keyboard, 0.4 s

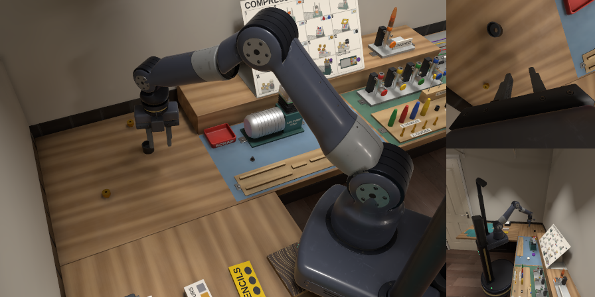R -168 838 866, 0 100 0, 99 0 15, 37. Base. Camera 964, 0 71 71, 100 -1 0

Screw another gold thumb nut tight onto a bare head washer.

> a81 f25 s48 q34
